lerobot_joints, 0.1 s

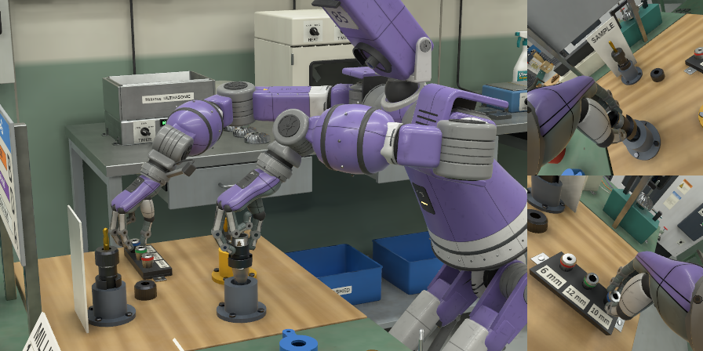R joints 121 38 -99 85 -116 54 -132, 656 -146 37, 0 0 -100, 99 16 0, 16, tips 15 31 124, 24 61 126, 6 62 125, -10 41 57. L joints -44 121 80 113 68 -68 58, 554 214 131, 0 -1 -100, -100 3 0, 24, tips 15 -26 124, 24 -65 125, 7 -64 125, -10 -41 59. Torso joints 375. Base. Camera 1065 1591 636, -36 -90 -25, -93 38 -1
{"right_j1.pos": 121.1, "right_j2.pos": 38.3, "right_j3.pos": -99.0, "right_j4.pos": 85.1, "right_j5.pos": -115.7, "right_j6.pos": 54.1, "right_j7.pos": -131.7, "right_grip.pos": 17, "right_thumb_x.pos": 15.2, "right_thumb_y.pos": 30.7, "right_thumb_z.pos": 124.2, "right_index_x.pos": 24.5, "right_index_y.pos": 61.3, "right_index_z.pos": 125.7, "right_middle_x.pos": 6.2, "right_middle_y.pos": 62.4, "right_middle_z.pos": 125.0, "right_ring_x.pos": -9.6, "right_ring_y.pos": 41.3, "right_ring_z.pos": 57.4, "left_j1.pos": -44.0, "left_j2.pos": 120.6, "left_j3.pos": 80.1, "left_j4.pos": 113.4, "left_j5.pos": 68.2, "left_j6.pos": -68.1, "left_j7.pos": 58.0, "left_grip.pos": 25, "left_thumb_x.pos": 14.9, "left_thumb_y.pos": -26.0, "left_thumb_z.pos": 124.1, "left_index_x.pos": 24.2, "left_index_y.pos": -64.8, "left_index_z.pos": 125.1, "left_middle_x.pos": 6.8, "left_middle_y.pos": -64.3, "left_middle_z.pos": 125.4, "left_ring_x.pos": -10.1, "left_ring_y.pos": -40.8, "left_ring_z.pos": 59.0, "t1.pos": 374.6, "forward.pos": 0.0, "left.pos": 0.0, "turn_left.pos": 0.0}

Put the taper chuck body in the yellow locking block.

{"right_j1.pos": 121.0, "right_j2.pos": 38.3, "right_j3.pos": -99.0, "right_j4.pos": 85.1, "right_j5.pos": -115.8, "right_j6.pos": 54.0, "right_j7.pos": -131.7, "right_grip.pos": 1, "right_thumb_x.pos": 16.1, "right_thumb_y.pos": 45.1, "right_thumb_z.pos": 119.7, "right_index_x.pos": 23.0, "right_index_y.pos": 53.8, "right_index_z.pos": 123.4, "right_middle_x.pos": 6.0, "right_middle_y.pos": 56.5, "right_middle_z.pos": 122.7, "right_ring_x.pos": -10.1, "right_ring_y.pos": 41.7, "right_ring_z.pos": 56.5, "left_j1.pos": -40.1, "left_j2.pos": 121.6, "left_j3.pos": 82.1, "left_j4.pos": 111.9, "left_j5.pos": 73.6, "left_j6.pos": -71.0, "left_j7.pos": 54.2, "left_grip.pos": 7, "left_thumb_x.pos": 20.4, "left_thumb_y.pos": -68.5, "left_thumb_z.pos": 103.6, "left_index_x.pos": 20.6, "left_index_y.pos": -43.0, "left_index_z.pos": 116.2, "left_middle_x.pos": 4.9, "left_middle_y.pos": -42.2, "left_middle_z.pos": 114.4, "left_ring_x.pos": -10.1, "left_ring_y.pos": -41.4, "left_ring_z.pos": 56.5, "t1.pos": 375.0, "forward.pos": 0.0, "left.pos": 0.0, "turn_left.pos": 0.0}
